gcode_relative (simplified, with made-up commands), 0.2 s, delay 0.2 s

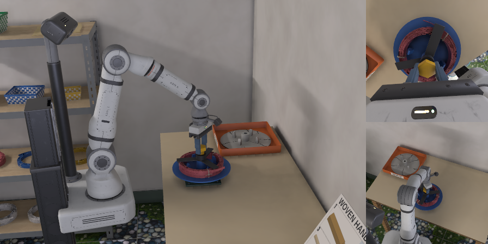R 474 0 135, 0 0 -100, -71 -70 0, 38. Base. Camera 45 -1660 1002, 19 90 -40, 97 -23 -4

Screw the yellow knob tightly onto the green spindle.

G91 G1 X0.0 Y0.0 Z0.0 A0.1 B0.2 C-23.8 S1.2
